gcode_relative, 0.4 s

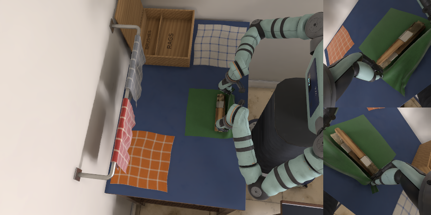R 379 -90 60, -41 0 -91, 91 0 -41, 0, tips 13 34 106, 20 41 105, 3 42 107. L 381 92 61, -40 0 -91, -91 0 40, 0, tips 12 -34 104, 18 -44 106, 3 -44 105. Base. Camera 506 538 1364, 13 -37 -92, -99 -12 -9

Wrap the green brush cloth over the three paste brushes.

T1 G91 G1 X-19.1 Y0.0 Z-7.1 A0.1 B-8.3 C0.0 S0.0
T2 G91 G1 X-19.9 Y-0.2 Z-0.4 A-0.1 B-9.0 C0.0 S36.1
T2 M100 (thumb) 0.0 13.7 0.2
T2 M100 (index) -0.8 -13.6 -1.2
T2 M100 (middle) 0.1 -13.9 -0.6
